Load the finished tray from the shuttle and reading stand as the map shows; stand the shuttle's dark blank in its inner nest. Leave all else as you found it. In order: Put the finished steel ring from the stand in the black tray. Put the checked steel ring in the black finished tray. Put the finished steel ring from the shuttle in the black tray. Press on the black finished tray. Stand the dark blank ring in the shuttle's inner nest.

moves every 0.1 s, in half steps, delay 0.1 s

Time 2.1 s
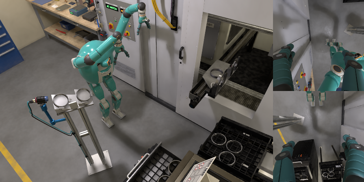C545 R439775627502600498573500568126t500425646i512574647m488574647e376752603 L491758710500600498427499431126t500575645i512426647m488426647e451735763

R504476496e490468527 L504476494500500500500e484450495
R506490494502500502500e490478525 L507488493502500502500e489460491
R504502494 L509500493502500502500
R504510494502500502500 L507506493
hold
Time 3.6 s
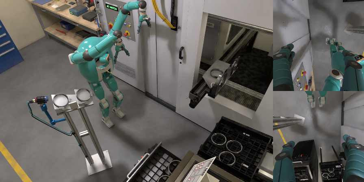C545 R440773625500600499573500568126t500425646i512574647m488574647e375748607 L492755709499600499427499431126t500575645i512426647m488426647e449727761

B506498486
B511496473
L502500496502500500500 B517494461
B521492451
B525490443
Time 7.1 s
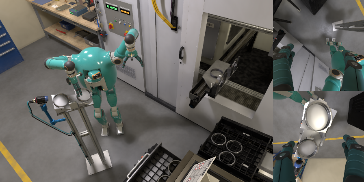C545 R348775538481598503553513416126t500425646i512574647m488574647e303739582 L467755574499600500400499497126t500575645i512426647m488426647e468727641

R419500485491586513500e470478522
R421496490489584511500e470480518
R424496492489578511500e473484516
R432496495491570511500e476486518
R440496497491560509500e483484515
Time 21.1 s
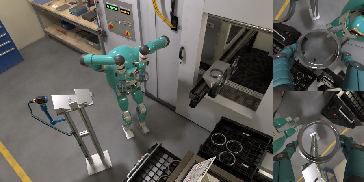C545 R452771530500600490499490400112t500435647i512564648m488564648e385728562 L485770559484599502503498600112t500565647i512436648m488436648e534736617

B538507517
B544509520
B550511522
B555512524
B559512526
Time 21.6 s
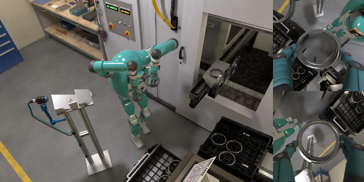C545 R478771511500600490506490401112t500435647i512564648m488564648e408728538 L508770543484599501495498600112t500565647i512436648m488436648e552736604

B563513528
B566514529
B567514530
B568514530
B569515531
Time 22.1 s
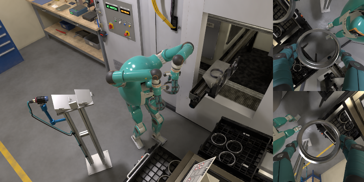C545 R513771489501600491516491402112t500435647i512564648m488564648e436728512 L539770524484599500485498599112t500565647i512436648m488436648e574736591

B569515531
B567514530
B565513528
B562513527
B558512526
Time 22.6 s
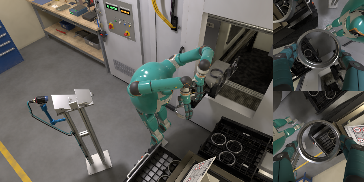C545 R558771467502600491528491405112t500435647i512564648m488564648e484728479 L581770505484599498473498596112t500565647i512436648m488436648e609736576

B553511524
B548510521
B542509519
B536507516
B529506513
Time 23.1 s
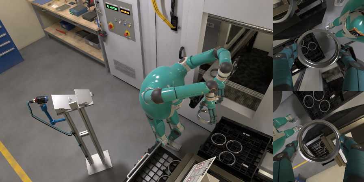C545 R587771458503600491535491407112t500435647i512564648m488564648e509728465 L606770497484599496466498594112t500565647i512436648m488436648e627736570

B521504509
B514502506
hold
hold
hold
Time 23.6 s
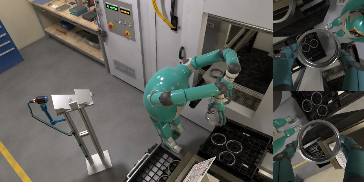C545 R596771455503600491538491408112t500435647i512564648m488564648e521728458 L615770494484599496463498593112t500565647i512436648m488436648e636736567

hold
hold
hold
hold
hold
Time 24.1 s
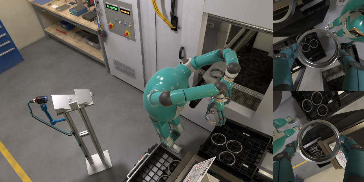C545 R596771455503600491538491408112t500435647i512564648m488564648e520728458 L615770495484599496463498593112t500565647i512436648m488436648e636736567

R500514504500494500500 L500510504499488510500
R506534504502488500500 L504528504498474520500
R510552505502484498500 L510544503500462528500
R511560507502478498500 L514552503501454532500
R509570509504474498500 L514560503503450532500
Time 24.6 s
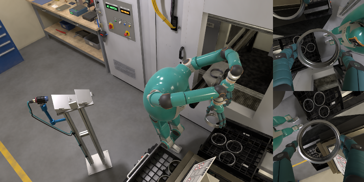C545 R597780456504600493547491412112t500435647i512564648m488564648e520730456 L615778495470595491445491583112t500565647i512436648m488436648e642740571

R509576509504474498500e502524478 L516564501507448533500e537534537
R511578509504474498500e504524480 L520568496510448531500
R511576509504474498500e508526481 L525570492512448527500
R511578507504474498500e510530479 L529574490514446525500
R511574509504472496500e514530481 L531572490516446521500
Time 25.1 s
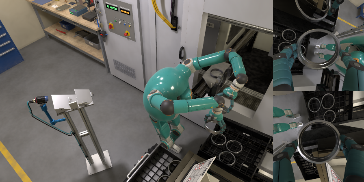C545 R601804458507600499569494428112t500435647i512564648m488564648e522739449 L621799493452584477416463541112t500565647i512436648m488435648e653752582

R511578509504472498500t500539500m500468502e514534479 L535580489518446520500
R511578509504474498500e518534481 L539580487517444519500
R511578507504474498500e519534483 L543580485517442517500
R511576509504474496500e521538484 L543578485519444514500t500462500i500532502
R511578509504474496500e523542484 L545582486519444512500
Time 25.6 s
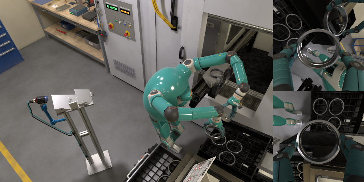C545 R604826461508600505585495448112t500435647i512564648m488564648e528749444 L632821489453581466417446486112t500565647i512436648m488435648e657760583

R511578507504472498500e525542486 L549584486519444510500
R511576507504472498500e527540490 L553582486519442508500
R511578509504474498500e527544490 L555582488520442506500
R511578509504474498500e527546490 L557580491520442504500
R511578507504474498500e527550492 L561582495520442500500
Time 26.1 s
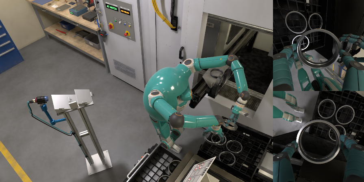C545 R607846463508599511595496469112t500435647i512564648m488564648e534759441 L646843486466585459440447441112t500565647i512436648m488435648e657764580

R511578507504474496500e527552494 L564578499522444498500
R511576509502472496500e526552496 L566572501522444496500
R509580509504472498500e528558498 L567576509525444492500
R511576507504474498500e526556500 L571572516527446488500
R512566505502478498500e524550504 L574560524529450484500e482522450
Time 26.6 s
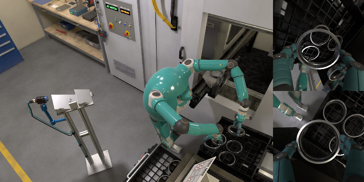C545 R611870466506598517600495497112t500435647i512564648m488564648e543777440 L666867488492595469484468407112t500565647i512436648m488435648e653767564

R507562507502480498500e520548504 L570556534532456482500e491540463
R507542507502484498500e514536503 L558540533527466484500e494534473
R504528504502490498500e510524503 L538522525519478487500e494524479
R500516502 L517512515511488493500e497514490
L506500504e498504496
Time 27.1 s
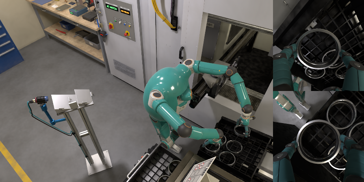C545 R613882467504598520599494509112t500435647i512564648m488564648e547786441 L680877495509599490509489401112t500565647i512436648m488436648e651775558

hold
R498498502500498500500
hold
hold
hold
hold
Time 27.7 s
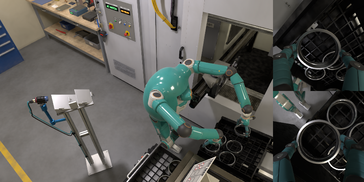C545 R613882467504598520599494510112t500435647i512564648m488564648e547786441 L680877495510599490509489401112t500565647i512436648m488436648e651776558

L498494500
hold
hold
hold
R504522504498504500500 L500524502502500498500e504524496
R507548507496506498500 L500550502504500494500e506548494
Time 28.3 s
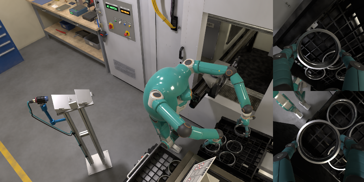C545 R613883468505598519599493509112t500435647i512564648m488564648e548787441 L680879495510599490509490401112t500565647i512436648m488436648e651777557

R506566504 L502570500e505564492
R508564497498502498500 L507564493e497562488
R504558494 L504558494498500498500e493556487
R502544496 L502546496e493544489
R502520498 L502522498e496524494
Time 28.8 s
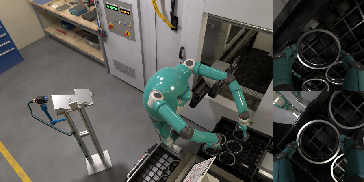C545 R615899467506598518600493507112t500435647i512564648m488564648e551797444 L681895494512599492509491401112t500565647i512436648m488436648e651791555

R500506500 Le500508496
hold
hold
R500498500500500500500
hold
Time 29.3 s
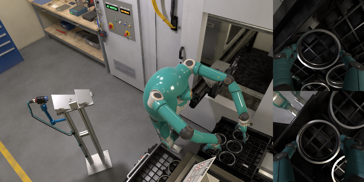C545 R615901467507598518599492507112t500435646i512564648m488564648e552799444 L681897494513599491508490401112t500565647i512436648m488436648e650794555

hold
hold
R500498500500500500500
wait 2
L500498500
Rt500537501i500470502m500470502 Lt500464501i500531502m500529502
R500500500t500518502i500486502m500486502 L500500500t500483502i500515502m500514502
Rt500499500i500501500m500501500 Lt500501500i500499500m500499500
Rt500499500i500502500m500502500 Lt500501500i500498500m500498500
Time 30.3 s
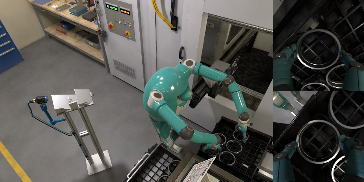C545 R615901467507598518599491507113t500434646i512564648m488565648e551799444 L681897494513599491508490401113t500566646i512436648m488435648e650794555

Rt500498500i500503500m500503500 Lt500502500i500497500m500497500
Rt500498501i500503501m500503501 Lt500502501i500497501m500497501
hold
Rt500499500i500499500 Lt500504500i500501500m500501500
Ri500498500 Lt500503499i500500499m500501499
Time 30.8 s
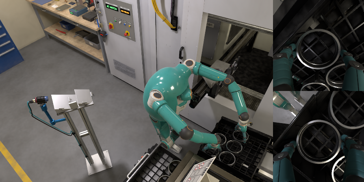C545 R615901468507598518599492507121t500430647i512569648m488568649e551799444 L681897494513599491508490401122t500569647i512431648m488430648e650794555

R500488500500500502500m500501499 L498480502i500499499m500500499
R498470502498500502500 L496448504t500501499i500496499m500496499
R496452504m500500499 L490418503500502500500t500503499i500495499m500495499
R494442506t500497499i500502499m500501499 L482404503498506504500
R496434506498504500500t500495499i500506499m500505499 L470394494491514507500m500498500
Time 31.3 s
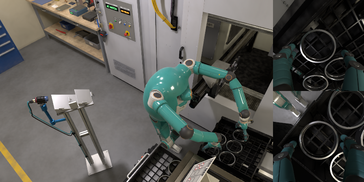C545 R614894468506598517599492507121t500430646i512567648m488568648e550792443 L679885495512599491507490401126t500573645i512428647m488428647e653780559

R498430504494510496500e488436495 L461386485485524511500i500499500
R500426500491516493500e488426499 L453382482481528513500i500499500
R502426498487520491500 L449380482481526511500
R502428498483522491500i500501500 L447382482481522511500
R502430498483522491500 L445382484481520511500e498448546
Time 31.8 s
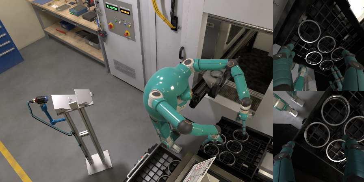C545 R614874468514599507599486495126t500425645i512574647m488574647e546773443 L667853490500597474488475404126t500575645i512426647m488426647e655762573

R504430500483522489500 L445382488481520509500e494448546
R504430502483522489500 L443382487481518507500
R504430506483524489500 L443384489481514507500
R505428510483524489500e502438528 L440384493480512504500
R505428514481526486500e505438535 L440386495480512504500
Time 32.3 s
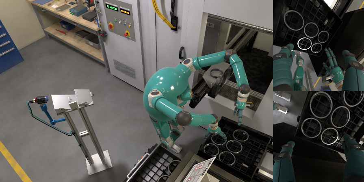C545 R615857468523597489594475479126t500425645i512574647m488574647e545759446 L653824486490591460476459412126t500575645i512426647m488426647e653752583

R504428520481526486500e507442539 L440386497480512502500
R504426524479528486500 L438384497480510502500
R502428530479528484500 L436388499482508501500
R503432536477528482500 L438390501482508501500e478462530
R503432540476530480500 L438386503480508498500
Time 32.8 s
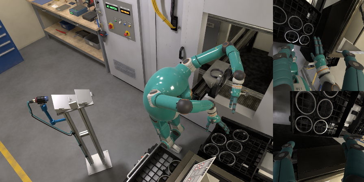C545 R616835474531587463580455461126t500425645i512574647m488574647e548741460 L634789485484581443468441426126t500575645i512426647m488426647e647739594

R500438546476530480500e534454579 L435386507478508498500
R500442550476530478500 L435384507478508496500
R496452548474528478500 L437388509480508496500
R494458544472526476500 L437388509480508496500
R495464542472522476500 L437386509478508496500e473472516
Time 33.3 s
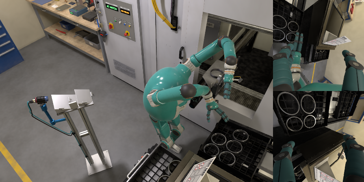C545 R615819485534568435557430456126t500425645i512574647m488574647e557731483 L617758486481569430461429441126t500575645i512426647m488426647e641731600

R493468538472520476500 L437386511478510496500e471470514
R491472531470520474500 L437388515478510494500e471472510
R492472525468518471500 L437386515478510494500e469472508
R488482519472516474500 L441396513480510496500e474478498
R491478513474514476500 L441388515478512496500e472476496
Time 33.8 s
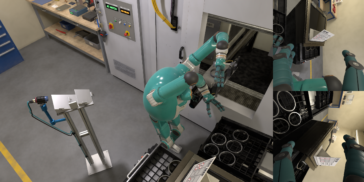C545 R613811494533538414529409471126t500425645i512574647m488574647e565731506 L600726489478555419453422460126t500575645i512426647m488426647e633723602

R493484509480510480500 L451406514482510495500e474480496
R495490508485506487500 L463432509486508497500e483486493
R496496502491504493500 L480460504492504499500e495496492
hold
L500500498
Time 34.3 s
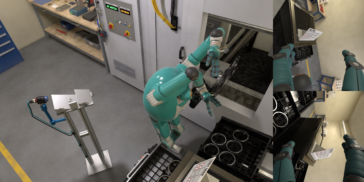C545 R611807495531520407514402483126t500425645i512574647m488574647e567733515 L589706492474545415448419473126t500575645i512426647m488426647e629720600

R500500500500500500500
hold
B499501503
B496502512
B491504524
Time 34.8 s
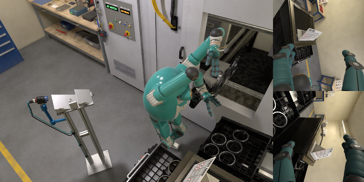C545 R612807496532520407514402483126t500425645i512574647m488574647e567734516 L590707492474545415448419472126t500575645i512426647m488426647e628720602

B487506537
B483508547
B480509556
B477510564
B475511570
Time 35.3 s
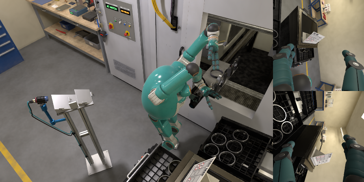C545 R617807518547520414517402486126t500425645i512574647m488574647e570734532 L596707510489545412454419464126t500575645i512426647m488426647e614720628

B474511574
B473512576
B473512576
B474511574
B475510570
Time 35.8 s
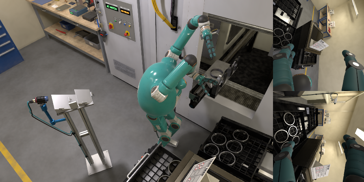C545 R618807556569520431520402491126t500425645i512574647m488574647e569734556 L600707543514545412466419453126t500575645i512426647m488426647e584720660

B477510564
B480509556
B483508547
B487506537
B491504526
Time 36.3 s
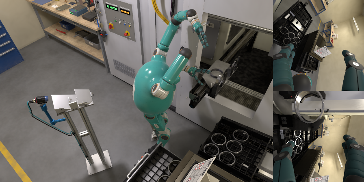C545 R611807584583520447521402496126t500425645i512574647m488574647e564734572 L596707567533545417477419446126t500575645i512426647m488426647e557720677

B496502513
hold
hold
hold
hold
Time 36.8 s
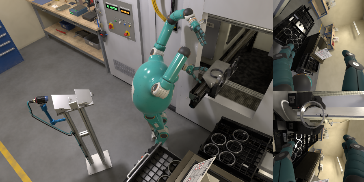C545 R610807587584521450522402496126t500425645i512574647m488574647e564734573 L596707570536545418479419446126t500575645i512426647m488426647e554720678

hold
R521514508498500494500 L500500500
R549530514497500488500
R570544522497500484500
R582550529498502480500
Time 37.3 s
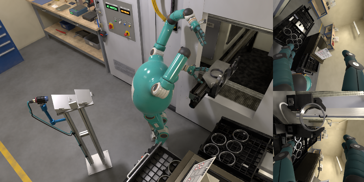C545 R615810589585516450517402497126t500425645i512574647m488574647e566738577 L596707570536545418479419446126t500575645i512426647m488426647e554720678

R586552529496500480500
R583548521496500480500e519584536
R573530496
R558512475498498496500
R547500464500498498500
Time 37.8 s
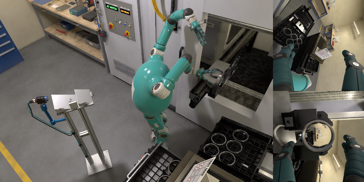C545 R638822593586501448501400500126t500425645i512574647m488574647e574759584 L596707571536545418479419446126t500575645i512426647m488426647e554720678

R535502467e524500474
R520500482e518500479
hold
R500498500
Rt500505501i500495500m500496500
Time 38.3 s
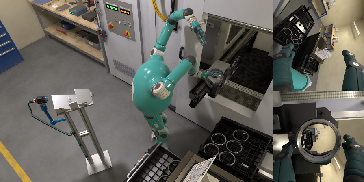C545 R645822588586500449500400500126t500425645i512574647m488574647e577759580 L596707571536545418479419446126t500575645i512426647m488426647e554720678

Rt500513501i500488500m500488500
Rt500512500
Rt500504501i500499500m500499500
Rt500515504i500490503m500491503
Rt500531505i500478505m500478505
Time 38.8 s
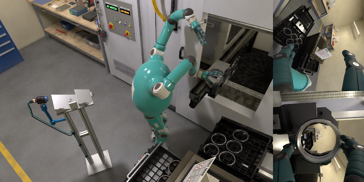C545 R645822588586500449500400500117t500433646i512567647m488566647e577759580 L596707571536545418479419446126t500575645i512426647m488426647e554720678

Rt500539502i500470504m500470504
hold
Rt500540500i500470502m500470502
hold
Ri500469502
hold
hold
hold
R502498500
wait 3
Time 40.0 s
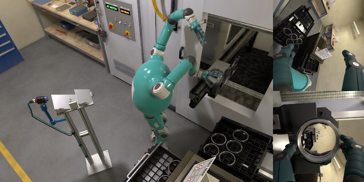C545 R645822588586500449500400500112t500435647i512564648m488564648e577759580 L596707570536545418479419446126t500575645i512426647m488426647e554720678

R498476504
R489454509
R464456529500500500500
R434470545504500502500
R414468519515500513500e466440493
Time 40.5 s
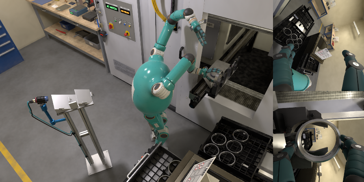C545 R637814594586502449501400498112t500434646i512564648m488564648e573753581 L596707570536545418479419446126t500575645i512426647m488426647e554720678

R410458473528502522500
R415454433538504531500
R423458410543506538500
R436470399545510540500e497414333
R444484393545514542500e496442319
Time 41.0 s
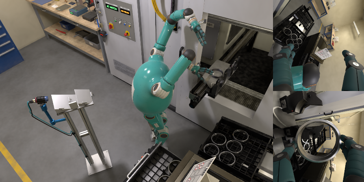C545 R615805576577543454529411465112t500434646i512564648m488564648e570726551 L596707570536545418479419446126t500575645i512426647m488426647e554720678

R459504390543520544500e497474309
R473526387541522543500e499508317
R495548391539526541500e503536334
R514564399535528535500e505554358
R531578410530528526500e513564393
